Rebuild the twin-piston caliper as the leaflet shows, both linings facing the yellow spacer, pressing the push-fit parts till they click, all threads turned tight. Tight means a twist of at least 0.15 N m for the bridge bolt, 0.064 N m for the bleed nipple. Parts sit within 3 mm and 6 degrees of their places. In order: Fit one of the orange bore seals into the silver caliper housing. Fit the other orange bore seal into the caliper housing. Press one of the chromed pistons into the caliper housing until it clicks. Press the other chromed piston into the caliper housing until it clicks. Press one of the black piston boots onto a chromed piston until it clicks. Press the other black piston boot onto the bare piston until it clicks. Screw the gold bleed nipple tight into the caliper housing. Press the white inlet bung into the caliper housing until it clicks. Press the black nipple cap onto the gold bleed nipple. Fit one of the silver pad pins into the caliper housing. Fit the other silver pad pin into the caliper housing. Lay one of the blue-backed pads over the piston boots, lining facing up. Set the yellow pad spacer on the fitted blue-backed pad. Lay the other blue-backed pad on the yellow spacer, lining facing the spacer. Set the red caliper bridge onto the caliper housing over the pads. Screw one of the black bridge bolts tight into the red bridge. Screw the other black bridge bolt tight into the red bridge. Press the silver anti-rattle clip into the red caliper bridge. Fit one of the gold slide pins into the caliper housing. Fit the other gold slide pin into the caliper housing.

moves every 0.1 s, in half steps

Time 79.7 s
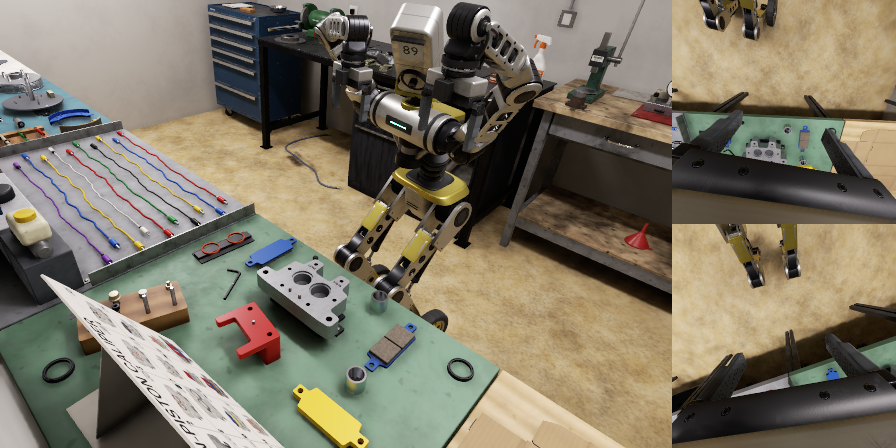C534 R515603539500600500560500420110e500563608 L561585456500600500560500420110e609564498

hold
R500496500 L500496500
R500484500e500484500 L500484500e500484500
R500466500e500466500 L500466500e500466500
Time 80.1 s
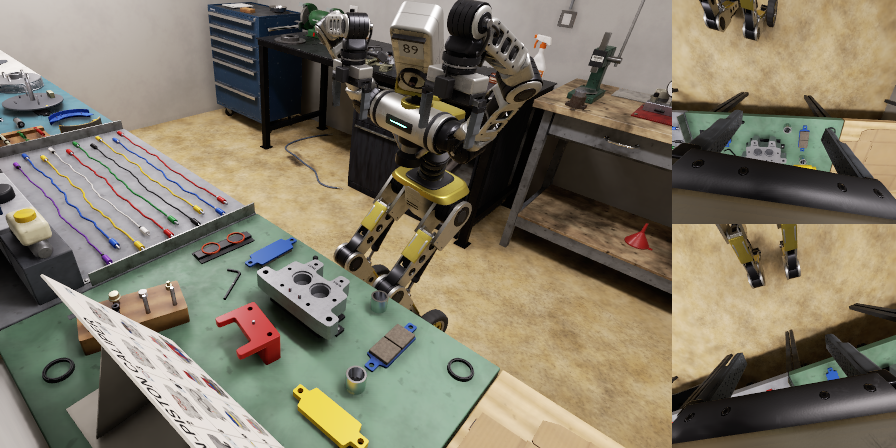C534 R515602539500600500560500420110e500562608 L561583456500600500560500420110e608563498

R500454500e500456500 L500452500e498456501
R500448500e502456499 L500448500e494456502
R500452500e502458499 L500452500e494456502
R500456500e502458499 L500456500e497456503
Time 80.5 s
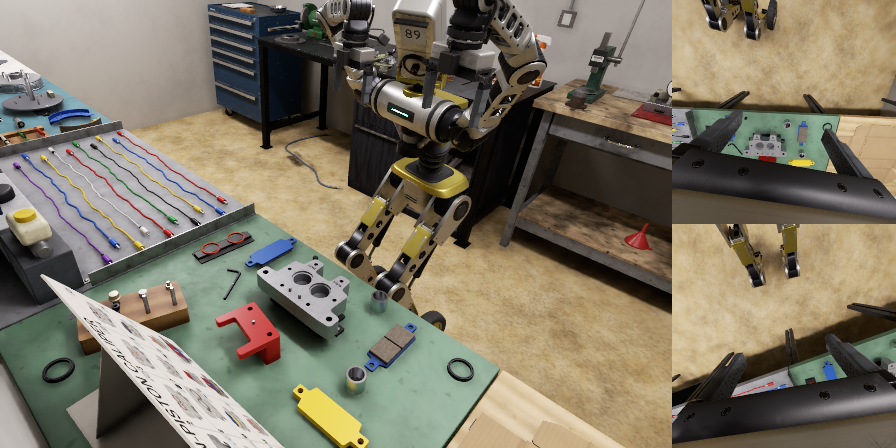C534 R515591539500600500560500420110e500552608 L561573456500600500560500420110e607553498

R500460500e500458500 L500460500e502460499
R500460500e500458500 L500460500e502460499
R500460500e498460501 L500460500e502460499
R500464500e498460501 L500464500e504460499
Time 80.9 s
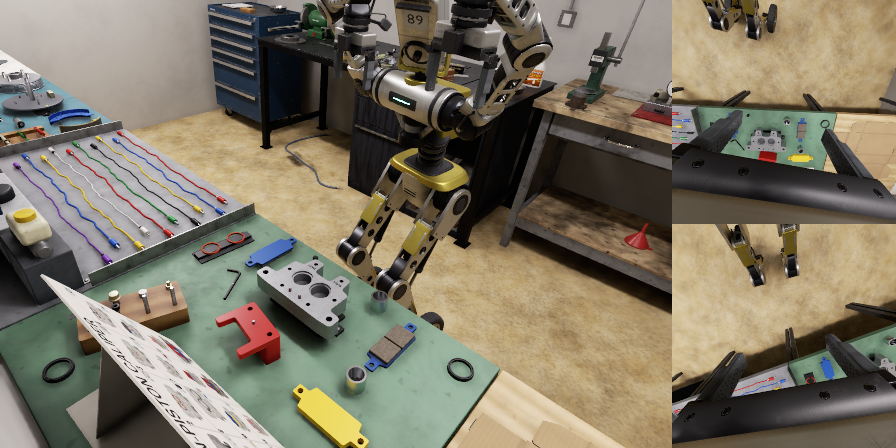C534 R515581539500600500560500420110e500543608 L561563456500600500560500420110e607544498

R500474500e496462501 L500474500e510464497
hold
hold
hold
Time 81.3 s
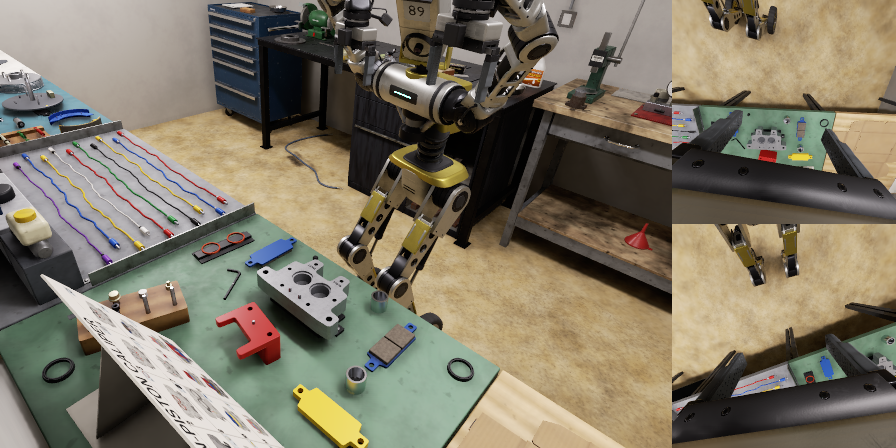C534 R515579539500600500560500420110e500539608 L561561456500600500560500420110e609540498

hold
hold
hold
L502500499
L510500497501496502500
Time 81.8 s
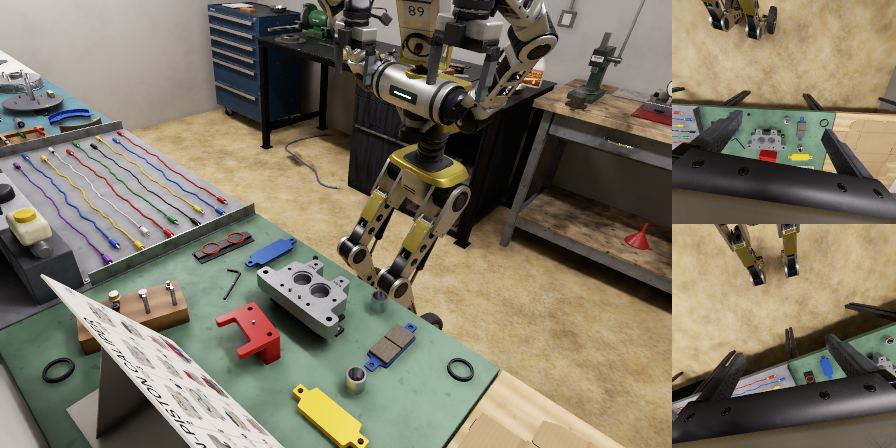C534 R515579539500600500560500420110e500539608 L561561456500600500561500420110e609540498

L522502496501492502500
L531506494503490503500
L540510494503486503500
L547514492503482505500e546506502
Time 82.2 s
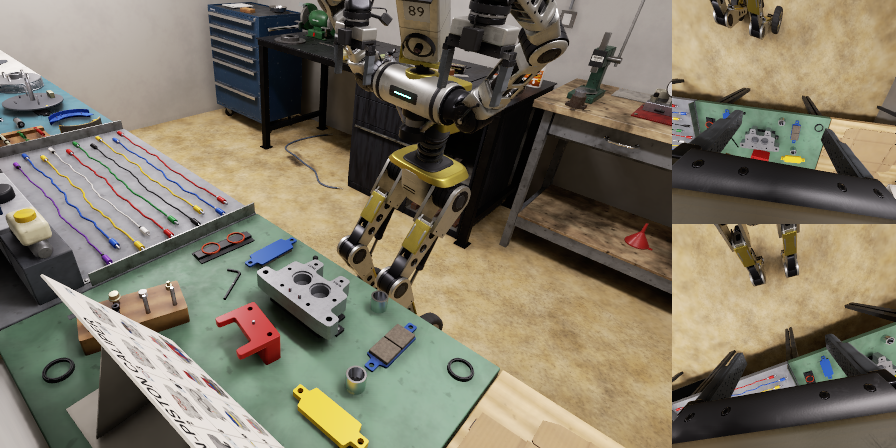C534 R515579539500600500560500420110e500539608 L568562455497600501568503426110e615541498

L554520494506480507500e555510504
L557526497508480508500e560518501
L559534497510480508500e564526500
L558544501513478509500e568534499
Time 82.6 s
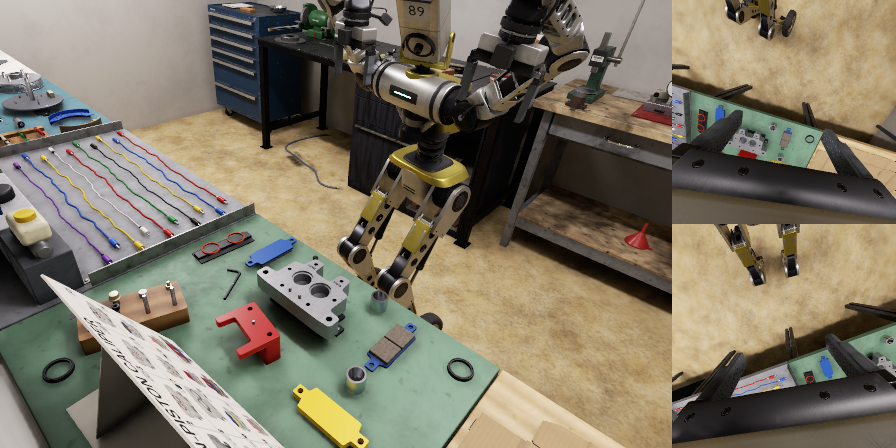C534 R515579539500600500560500420110e500538608 L579567454491599506576510436110e628545498

L553554507515478510500e570542498
L546562511517480510500e567550495
L536570518520482511500e564558491
L525576522521486511500
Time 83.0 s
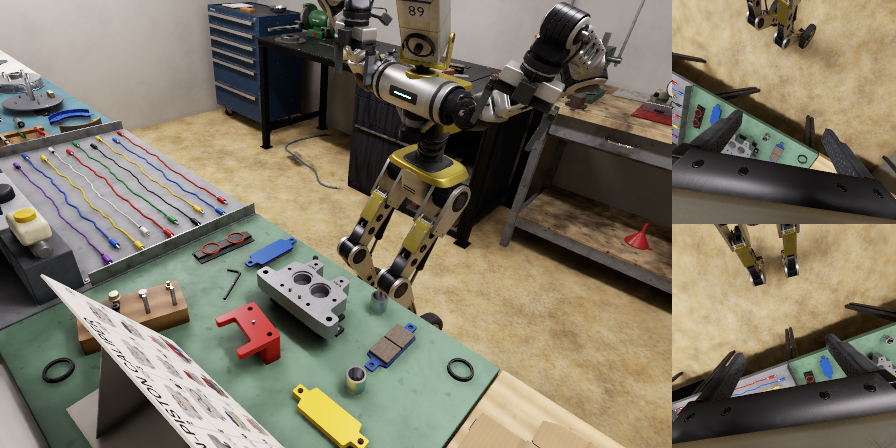C534 R515579539500600500560500420110e500539608 L589583457480596518584526452110e643556497

L518580520521488509500
L513582517520490505500e541574483
L502584516518494504500e532578481
L489586520515500502500e518580475
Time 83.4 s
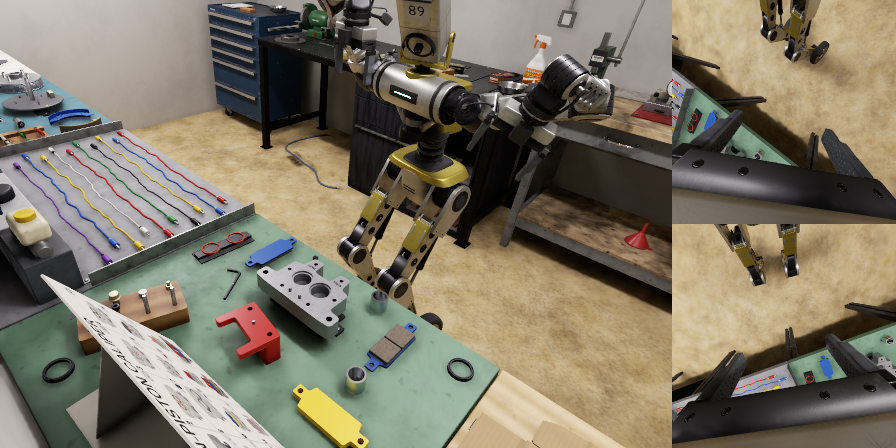C534 R515579539500600500560500420110e500538608 L591599461475592528585535461110e652572494

L480584518513504501500e507578473
L473582513508506498500e496574470
L466578511503508495500e485572467
L458570513498512494500e474564463
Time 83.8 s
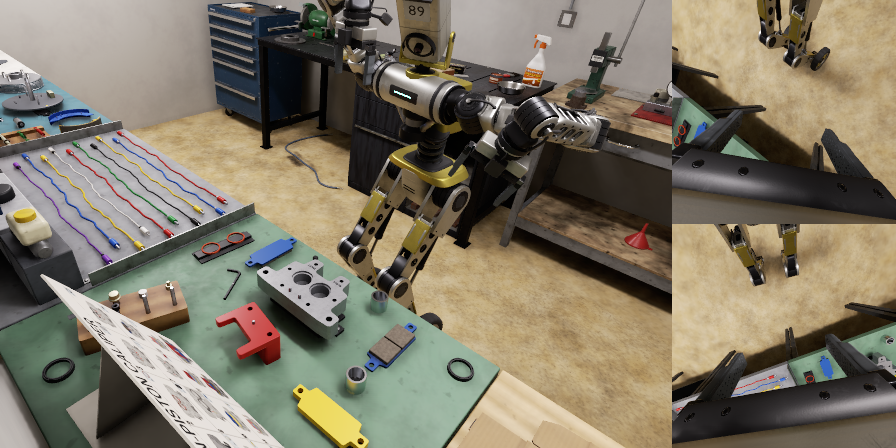C534 R515579539500600500560500420110e500538608 L584618464478591535584536459110e652588487

L450562515496516493500e468554465
L443552519492518494500e460542465
L439544520488520495500e454538467
Re499500498 L441534520486520493500e450526468
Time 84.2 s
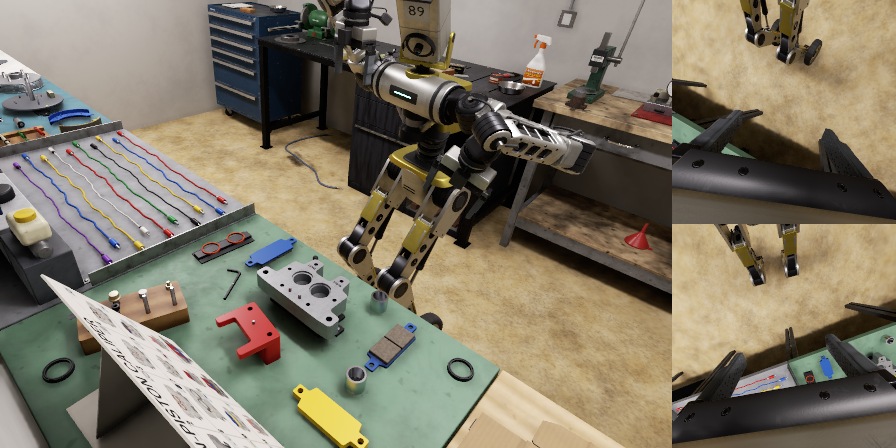C534 R515579539500600500560500420110e500538608 L574628468486593533579530447110e643598480

L444524521484520494500e448516468
L442516522480522495500e449506470
L445514519480520495500e450500474
L454508514480518495500e455494479
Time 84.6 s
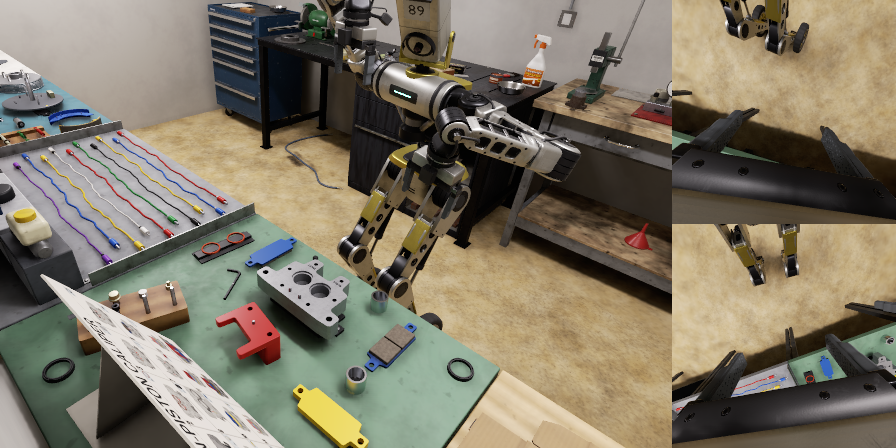C534 R515579539500600500560500420110e500538608 L562632472494598521572519433110e632600474

L460502513481516497500e460490482
Re500502500 L464500512481514497500e463486487
L470498510483512498500e469486492
L475496509485510498500e473488493
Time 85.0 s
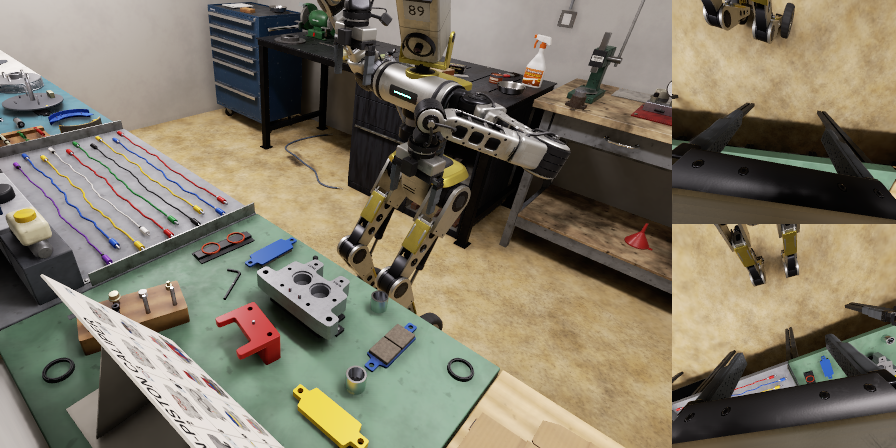C534 R515579539500600500560500420110e500538608 L553633475499600506563506423110e624598471

L483496507489508499500e478488495
L486498504491506498500
L490498503494504500500
hold
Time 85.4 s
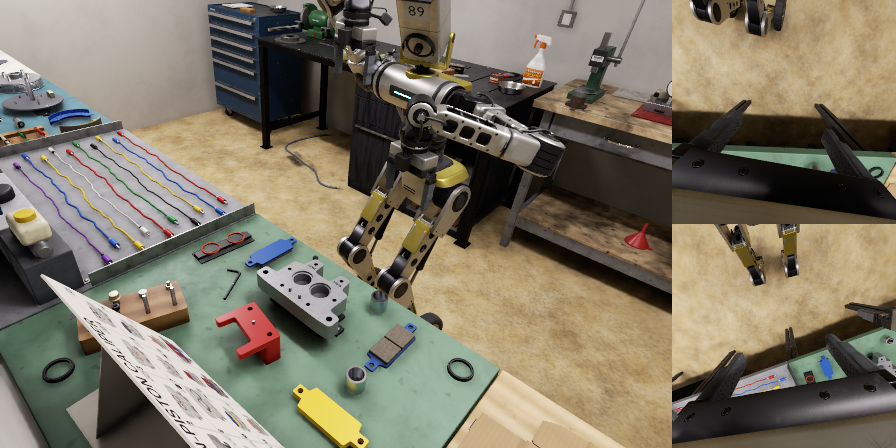C534 R515579539500600500560500420110e500539608 L550632476500600500560500420110e620596470

hold
hold
B500500502
B500500507
B500500515
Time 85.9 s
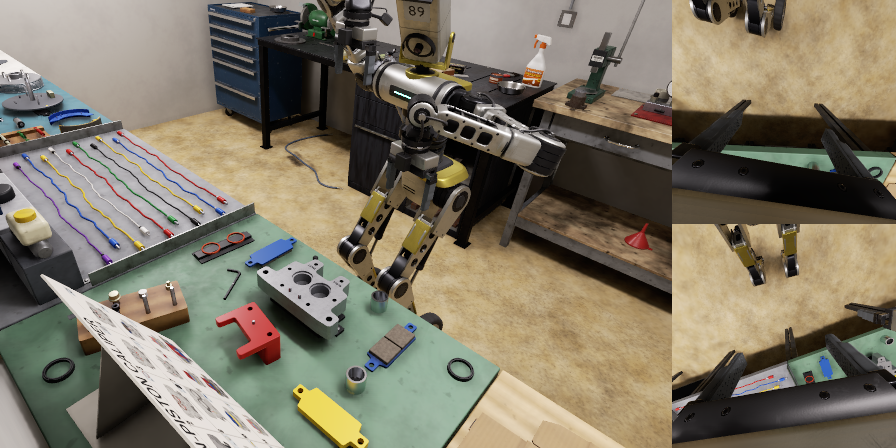C534 R515579538500600500561500421110e500539607 L551632475500600500561500421110e621596471

B500500524
B500500533
L502500499 B500500541
B500500549
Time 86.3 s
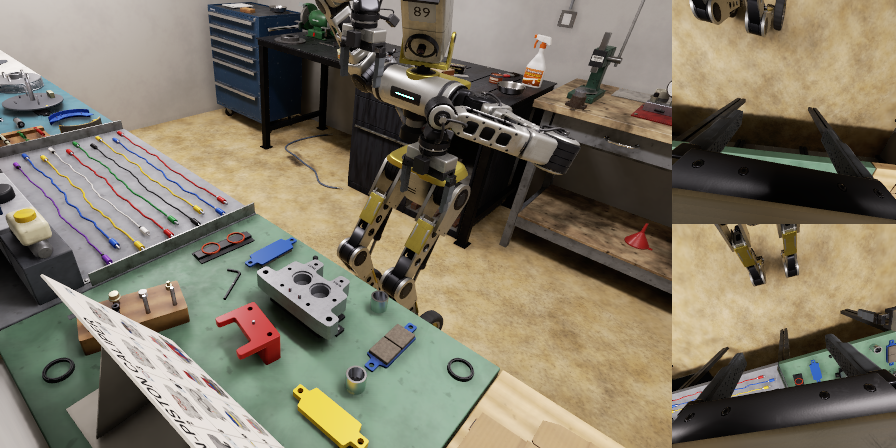C534 R521579533500600500568500427110e499539600 L563632473500600500568500427110e632596475

R501500498 L502500499 B500500556
B500500562
R502500499 B500500567
B500500572
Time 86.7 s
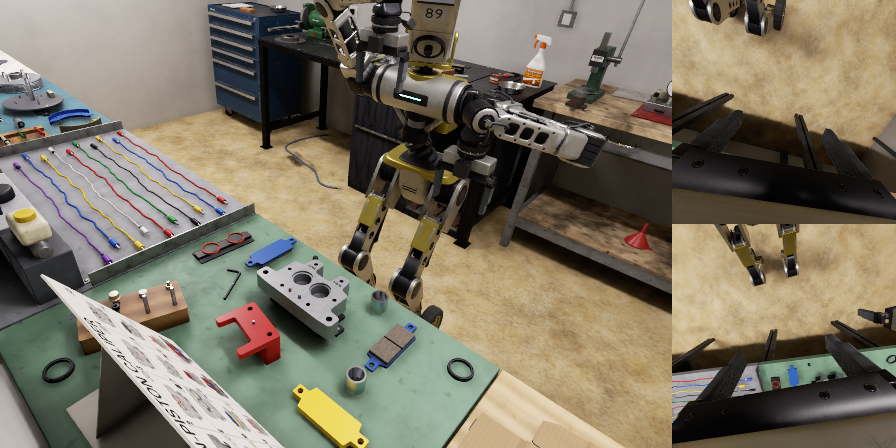C534 R533579523500600500580500440110e499539585 L585632472500600500580500440110e653596487

B500500577
L502500499500498500500 B500500580
B500500582
B500500583
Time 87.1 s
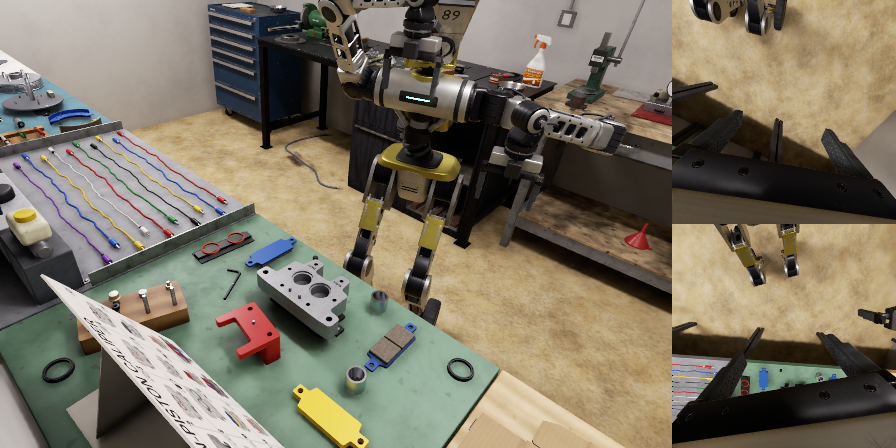C534 R552579514500600500592500461110e504539566 L614632477500600500592500462110e677596507

B500500583
B500500582
B500500581
B500500578
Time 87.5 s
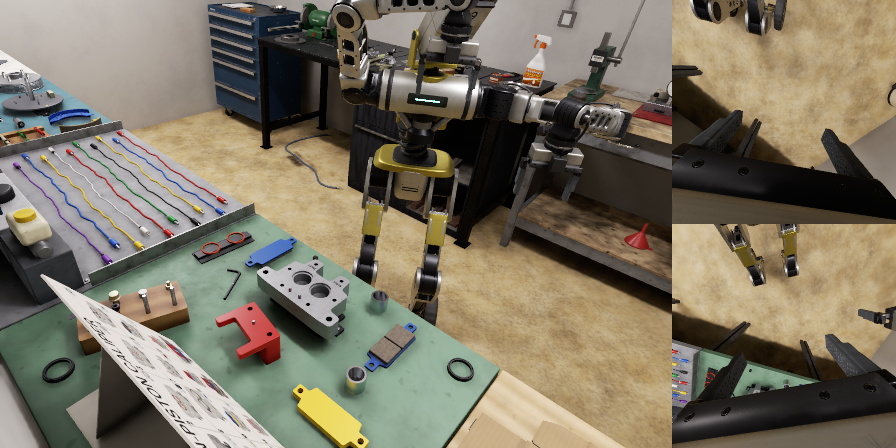C534 R570579510500600500598500482110e513539548 L639632487500600500598500482110e696596534

B500500575
B500500570
B500500565
B500500560
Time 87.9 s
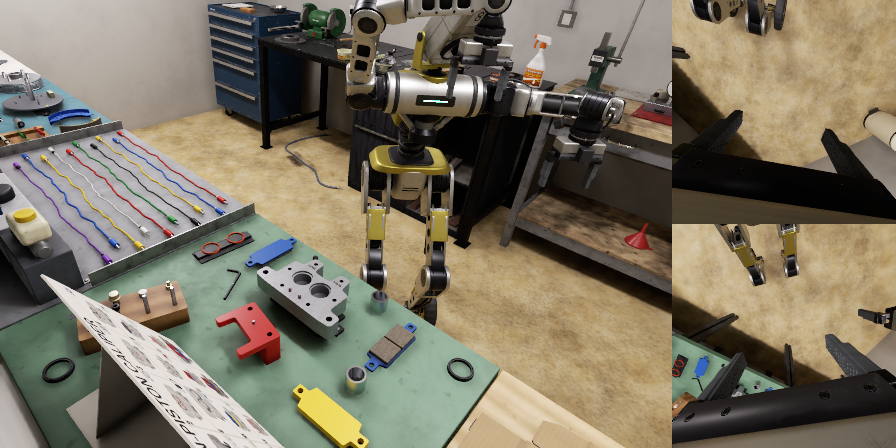C534 R589579510500600500600500504110e525539535 L661632503500600500600500504110e706596560

B500500553
B500500546
L498500499 B500500538
B500500530
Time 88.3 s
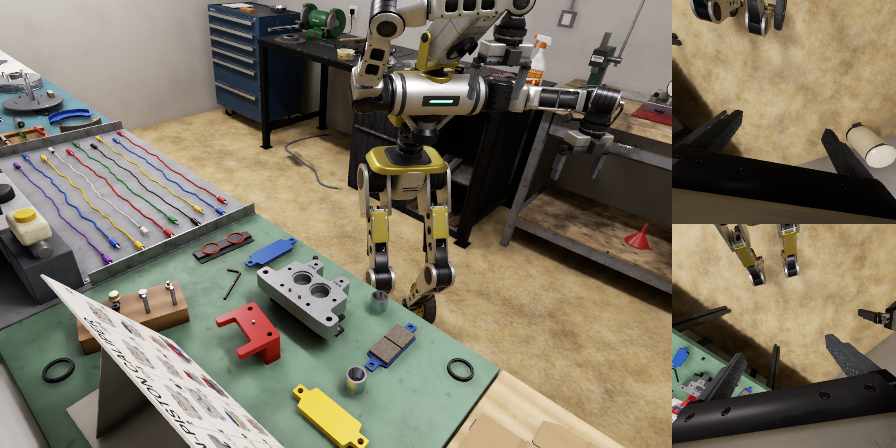C534 R603579513500600500598500520110e534539528 L675632518500600500598500521110e709596578

R498500499 B500500521
B500500512
L498500499500502500500
B505500494
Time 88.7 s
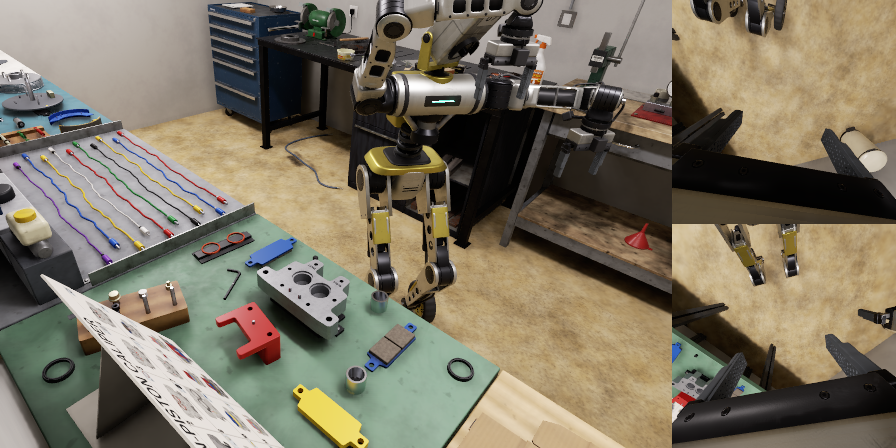C534 R606579514500600500597500525110e536539526 L678632522500600500597500525110e710596584

B512500484
B520500474
L501502496 B526499464
R498500499 B533498455
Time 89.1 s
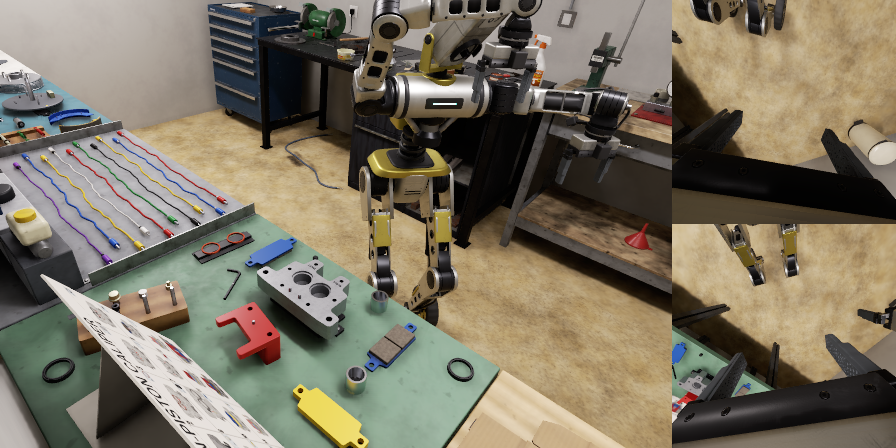C534 R603579507500600500598500519110e533539522 L675632510500600500598500519110e710596567

B539498447
B545498440
L499500498 B549497434
L498500499 B553497429
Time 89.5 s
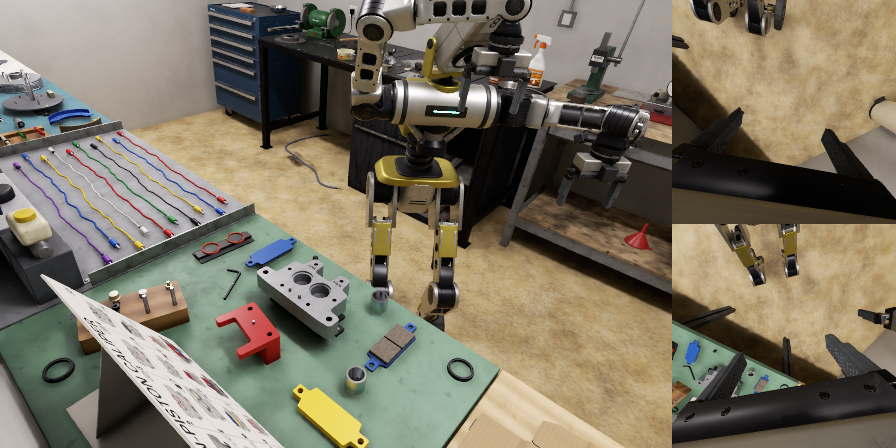C534 R588579484500600500600500500110e524539513 L660632473499600500600501500110e706596526

B556496424
B559496421
B560495419
B560495418
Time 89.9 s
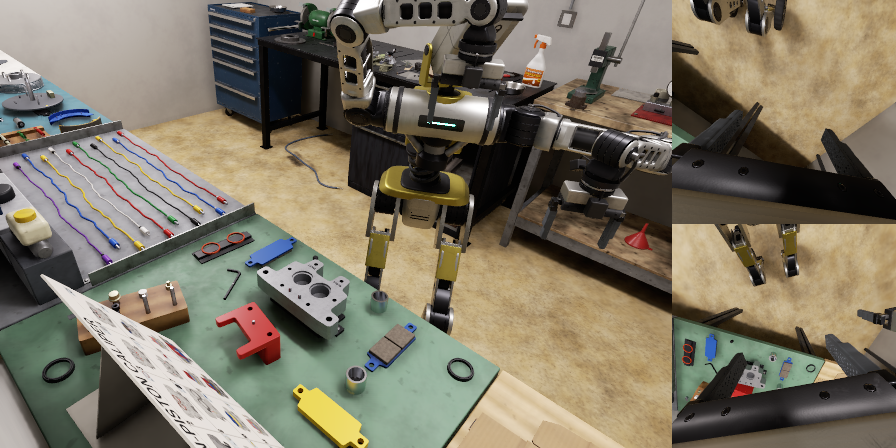C534 R565579460500600500597500477110e510539503 L633632433500600500597501476110e690596473

R498500501 B559495419
B558496422
B555496425
B552497429
